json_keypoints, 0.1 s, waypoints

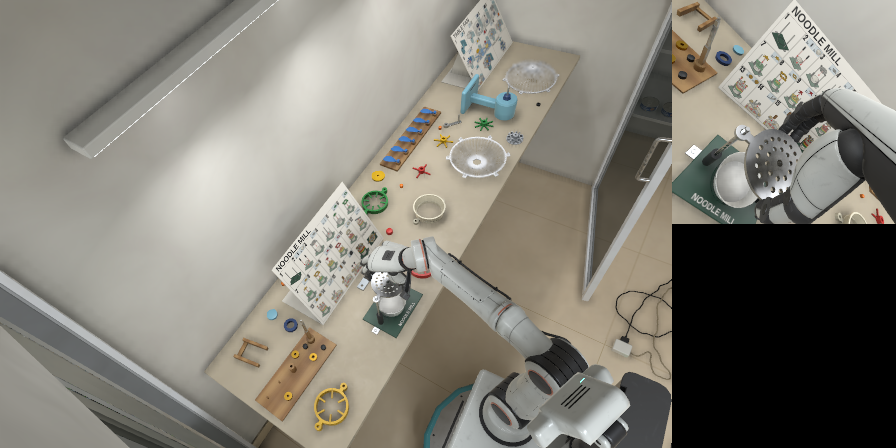R 533 -153 188, 0 -11 -99, 100 2 0, 101, tips 21 6 177, 34 127 178, 9 128 178, -14 60 79, -31 60 72. Base. Camera 116 464 1527, 41 -44 -80, -85 -51 -16
{"arm": {"points": [533.0, -140.3, 307.7, 472.8, -154.7, 188.5, 593.6, -151.7, 188.4], "thumb": [21.4, 5.5, 176.8], "index": [33.6, 127.4, 178.0], "middle": [9.2, 128.0, 178.1], "ring": [-14.2, 60.3, 79.3], "little": [-31.3, 59.5, 72.1]}, "base": [0.0, 0.0, 0.000]}

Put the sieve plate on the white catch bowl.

{"arm": {"points": [533.0, -140.3, 252.4, 480.0, -154.9, 133.2, 586.4, -151.4, 133.0], "thumb": [23.4, 23.5, 176.8], "index": [33.1, 117.9, 178.6], "middle": [9.2, 120.0, 177.7], "ring": [-14.3, 60.7, 78.9], "little": [-30.3, 58.6, 72.7]}}
